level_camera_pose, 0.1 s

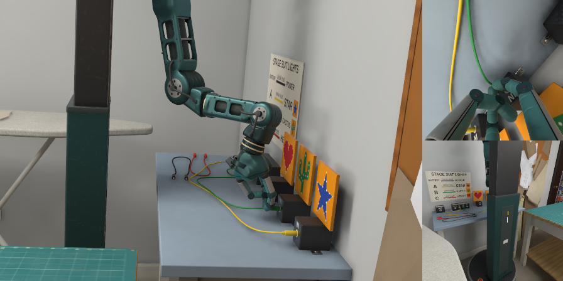R 174 457 1362, 37 93 4, 92 -37 10, 14, tips 0 29 104, 7 4 148, -7 4 148. Base. Camera 491, 2 21 98, 100 -7 0
R544614591537593504592463510014t500500500i500500500m500500500 B500500500

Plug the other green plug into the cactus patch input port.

R543614590537593505592462510014t500501500i486492490m514491490
